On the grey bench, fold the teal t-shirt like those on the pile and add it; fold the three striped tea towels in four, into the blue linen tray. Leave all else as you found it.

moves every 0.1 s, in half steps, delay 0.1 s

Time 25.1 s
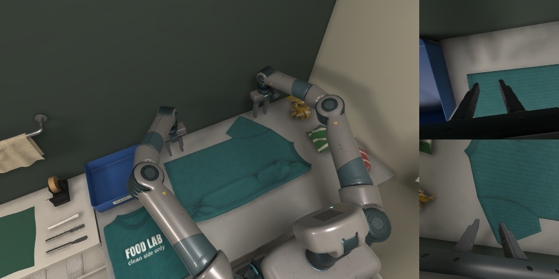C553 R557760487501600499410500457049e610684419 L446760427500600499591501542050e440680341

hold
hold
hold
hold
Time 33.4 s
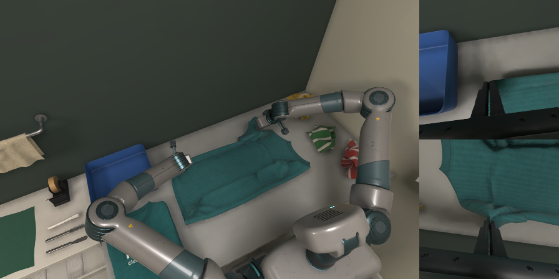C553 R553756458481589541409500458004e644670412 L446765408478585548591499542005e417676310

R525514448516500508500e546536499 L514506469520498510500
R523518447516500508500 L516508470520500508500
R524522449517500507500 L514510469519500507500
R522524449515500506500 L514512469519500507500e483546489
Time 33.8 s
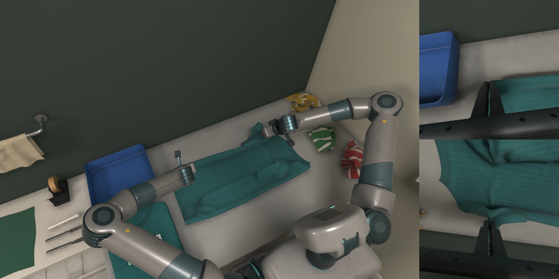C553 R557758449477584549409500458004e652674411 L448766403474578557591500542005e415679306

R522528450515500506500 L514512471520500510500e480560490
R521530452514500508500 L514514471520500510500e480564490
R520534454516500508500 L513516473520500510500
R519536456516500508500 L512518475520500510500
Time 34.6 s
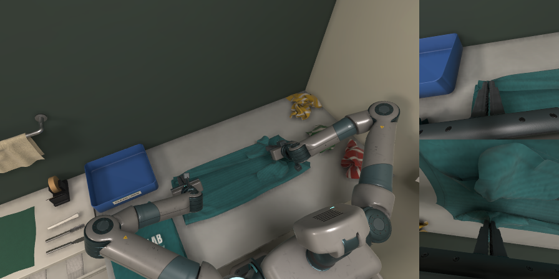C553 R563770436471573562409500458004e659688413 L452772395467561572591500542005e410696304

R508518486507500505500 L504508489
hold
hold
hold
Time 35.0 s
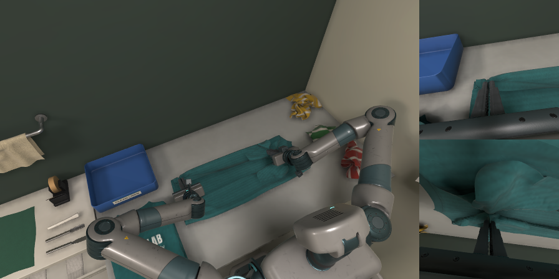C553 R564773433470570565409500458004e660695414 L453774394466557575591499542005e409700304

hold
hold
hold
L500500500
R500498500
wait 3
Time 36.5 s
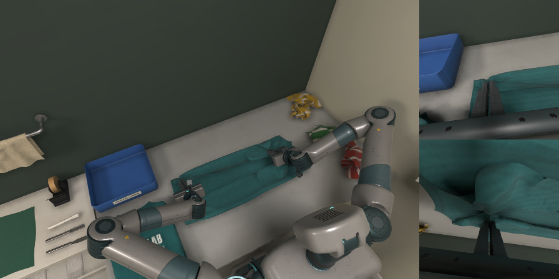C553 R565773433470569565409500458004e660695414 L454774392465557574591500542005e410701304

R504496491500500500527 L508496486500500500533
R503496493498500499500 L506496490
R505496493496500499510 L506496491500500500510
R503494493494500498500 L504494491498500499500
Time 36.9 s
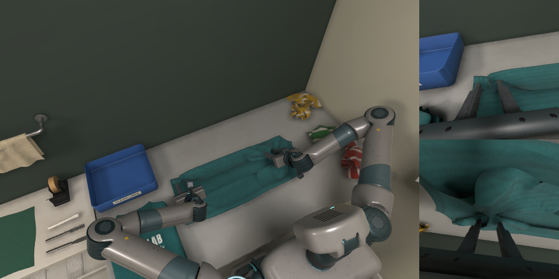C553 R565773431470569565409501458040e660695414 L455774390465557574591500542040e409701304

R502490494493500497500 L504492489496500499500
R502480494491500496500 L504482489491500496500
R502470494486500492500 L507470488485500494500
R503454493478500489500 L513454484478500489500e508428490
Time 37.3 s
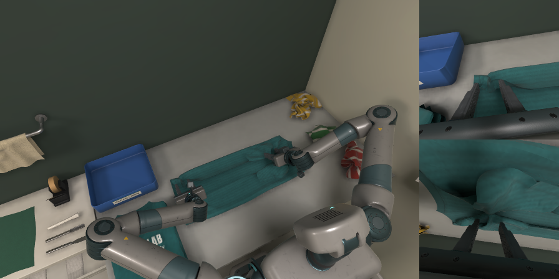C553 R565772431471572563409500458050e660693413 L455773389466559573591500542050e409700303

R504442491471500486500 L521442478471500486500
R504438491467500485500 L531438476465500484500
R505440493465500484500 L544438475464500483500
R506444507467500485500 L567440477462500481500
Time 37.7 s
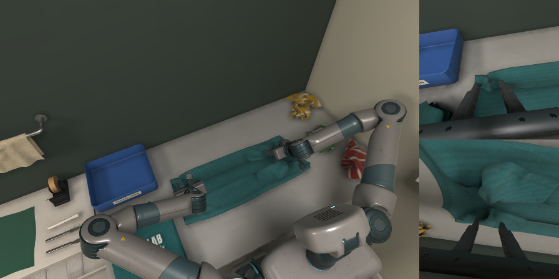C553 R566764430476582552409501458050e661683411 L458765386470571564591501542050e411687302

R509448521471500486500e498452484 L590444479464498482500
R512452535474500490500e494466487 L610448483464500482500
R513458544476500490500e495474491 L624454486467500485500
R515464549478500491500 L630462491469500486500
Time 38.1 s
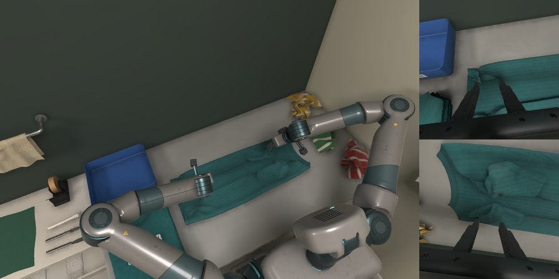C553 R567756432483591538409501458050e661675408 L470756383477584549590500543050e417673307

R514470551480500492500 L633468496471500486500e587446595
R516476547480500490500 L634476503469500486500e587458595
R517482545480500490500 L635482506469500486500e589470595
R519488540480500490500 L635490512473500487500e589484595
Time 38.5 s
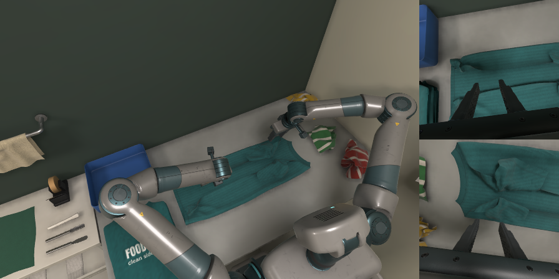C553 R569751441488596526410500457050e660673408 L491751383484593533590501543050e430663321

R518494535484500492500 L633494518477500487500e593494592
R520498531486500492500 L633498522481500488500
R519500527488500493500 L632500524483500489500
R519500527488500493500 L632500526484500492500
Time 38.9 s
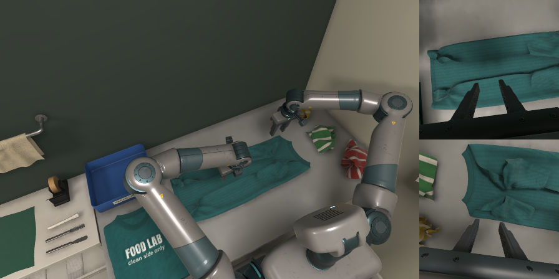C553 R573750447493598516410500457050e658673409 L512750386490598519590501543050e446660336

R518500524490500494500 L631500528486500492500
R519502523490502494500 L629500532486500492500e604518573
R520504521490502494500 L629500533486500492500e605520567
R521506517488500493500 L627498537486502492500e606528563
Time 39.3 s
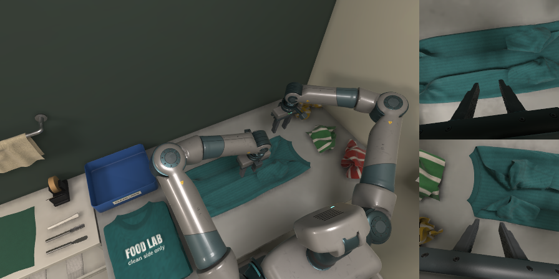C553 R576750452496600509410500457050e656674410 L533750390494599510590501543050e462662350

R519506516489500496500 L623498538487502490500e604534558
R517506511491500496500 L605498535490500492500e591532547
R512506507493500497500 L581500528491500494500e572526535
R508504501 L549498517495500496500
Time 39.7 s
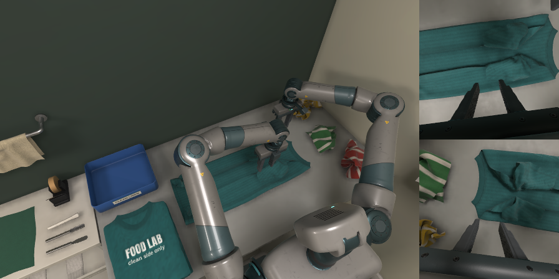C553 R579751455499600502409500458050e654675411 L553750397498600502590501543050e479666359

L525498508
hold
R499496497
hold
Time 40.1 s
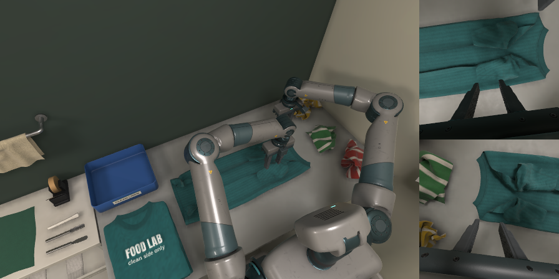C553 R580752455500600500410500457050e653676412 L560750399500600500590501543050e485668362

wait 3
R497496497 L497498497
hold
L497498497
hold
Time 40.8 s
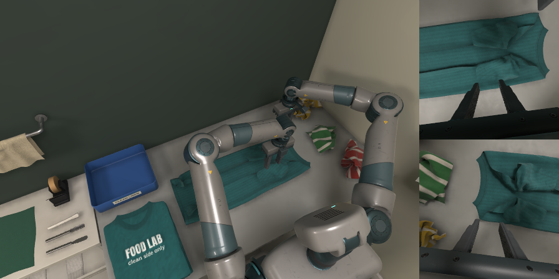C553 R580752455500600500410500457050e653676412 L560750399500600500590500543050e485668361

hold
R499498497
R495498496 B499499500
R491498496 B498496500
R484498496 B497493500
R479498498 B496491500
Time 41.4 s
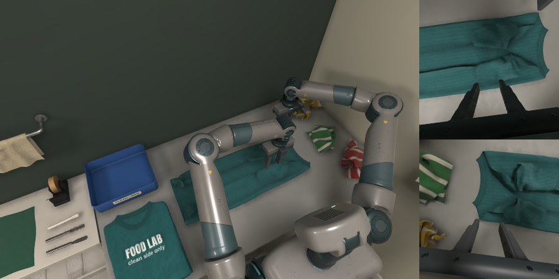C553 R580752455500600500410500457050e653676412 L560750399500600500590500543050e485668361

R475498499 B495490500
R467498498 B494488500
R463496496 B494486500
R460498497 B494485500
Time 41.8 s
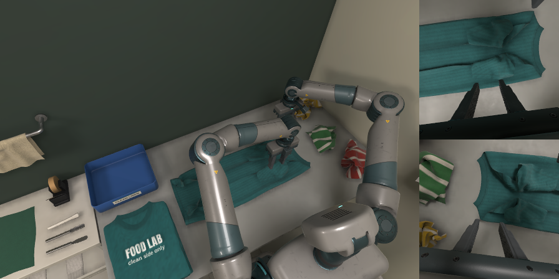C553 R581752455500600500409500458050e655675413 L565750399500600500590500543050e490668361

R462498498 B494486500
R460498497 B494487500
R463496496e460494508 B494487500
R465496497 B495489500
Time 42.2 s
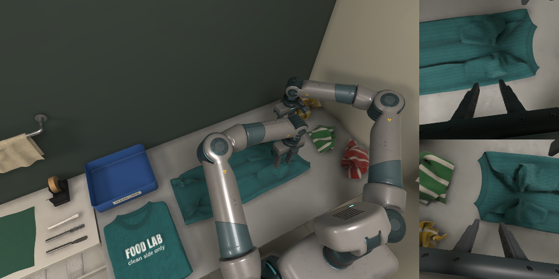C553 R581752456500600500410500457050e656675415 L571750400500600500590500543050e496668362

R473496498 B495491500
R477498498 B497493500
B498495500
R490498498
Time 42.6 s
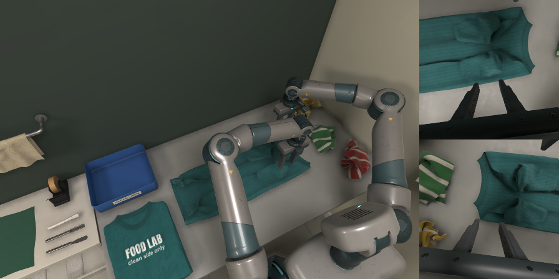C553 R581752455500600500410500457050e656674415 L576750399500600500590500543050e501668361

R496498499
hold
hold
hold
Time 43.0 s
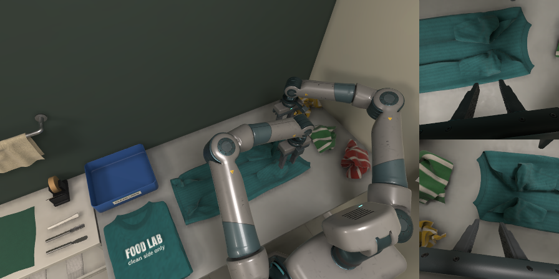C553 R580752455500600500410500457050e655674416 L576750399500600500590500543050e501668362

L503498499
R498502499 L514502503
R497506501500500500497 L530506512500500500496
R495516502 L554518521
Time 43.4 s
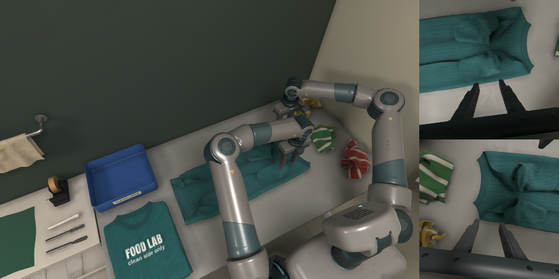C553 R580752455500600500409500457050e655674416 L576750400500600500590500543050e502668362

R496526505500500500497 L574528531
R496538505 L583540535
R496546505500500500497 L585548536502500501496
R496554505 L579558533503500499500
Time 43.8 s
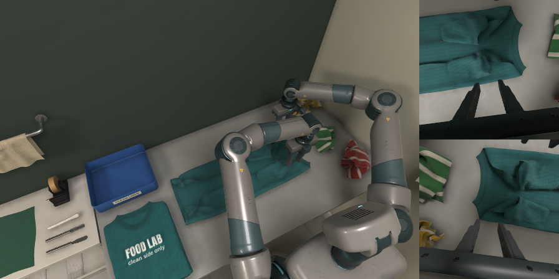C553 R580756457500600500410500457044e654676417 L587754404500600499591501543046e512673366

R495560502 L574566529
R497570501 L565576526
R497574501e487534512 L556582522
R498570499e487532510 L541578516e542586519
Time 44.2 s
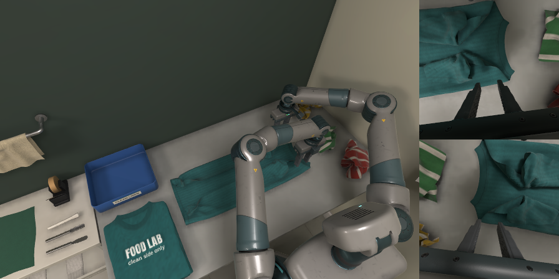C553 R579765458500600500410500457041e653681418 L599764410500600499590500543042e526681369

R498556499 L529562509e521602519
R499534497 L514540503e505588515
hold
hold
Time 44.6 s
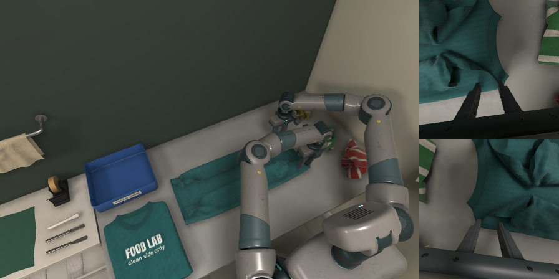C553 R579776458500600500410500457041e652685420 L605776412500600500591500542042e531695372

hold
hold
R499498497
R499504497 L498502499
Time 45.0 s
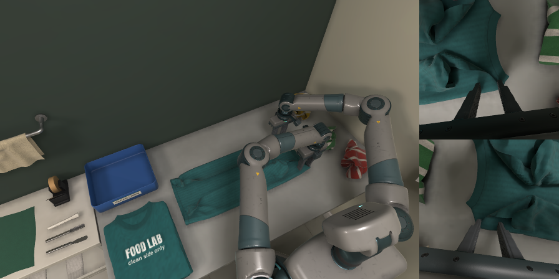C553 R579776458500600500410500457041e652686420 L605777412500600500591500543042e530697372

R499512497 L497512497
R499520497 L497518497
R499522497 L497522497
R499520497 L497518497
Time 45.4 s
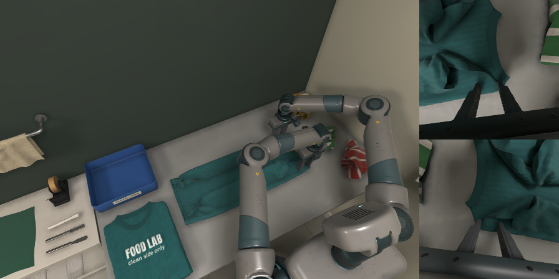C553 R579779458500600500410500457041e652687420 L605778412500600500591500543042e530698372

R499516497 L497514497
L499510497
R501506498 L499508497
L499506497
